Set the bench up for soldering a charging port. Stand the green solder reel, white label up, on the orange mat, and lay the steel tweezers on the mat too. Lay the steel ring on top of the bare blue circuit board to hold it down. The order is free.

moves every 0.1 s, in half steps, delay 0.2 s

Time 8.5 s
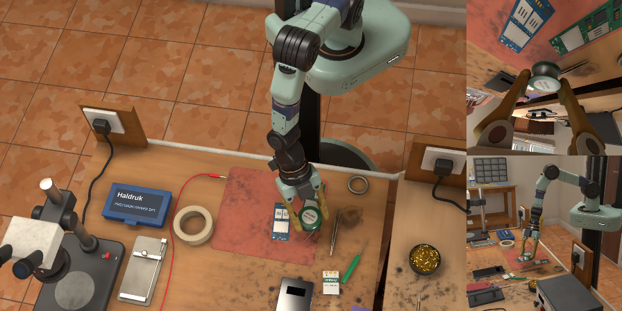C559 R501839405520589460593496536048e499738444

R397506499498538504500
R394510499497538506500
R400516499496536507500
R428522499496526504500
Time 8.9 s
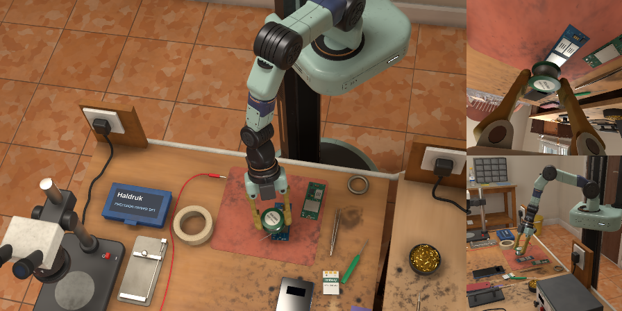C559 R480840405506589455600497509048e491741448

R460526499497514503500
R483526497500506503500
R496522498
R500514500
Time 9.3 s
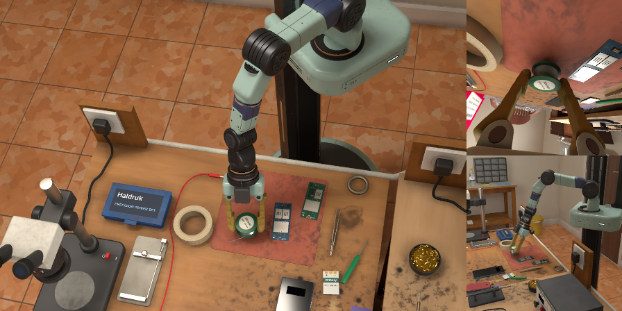C559 R467845405497588453600500494048e485747450

R500508500499500501518
hold
hold
hold
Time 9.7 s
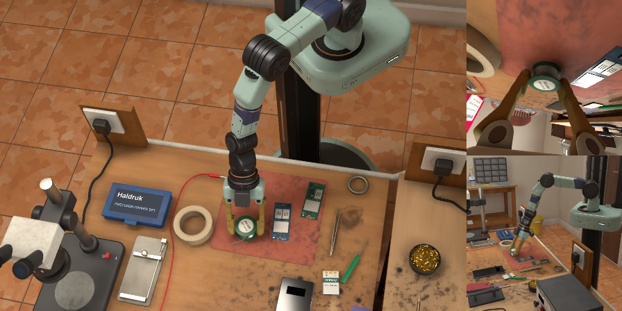C559 R467848404496588453600501493048e485750449

hold
hold
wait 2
R500472500
R506448500500502497460
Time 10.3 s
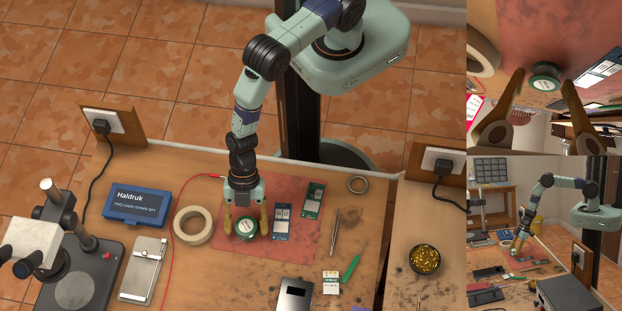C559 R467848404496588453600501493066e485750449

R528450498500506494460
R555466494500510492460
R565482493500512489461
R565494493502512490500
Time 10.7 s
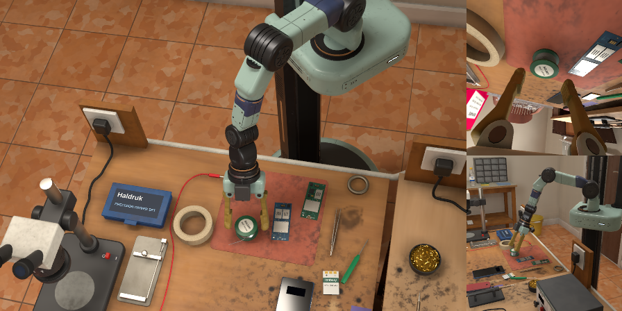C559 R469840404497588453600499491063e487743450

R562500496502510493500
R561500497502506496500
R561502497503506497500
R561502495504504499500
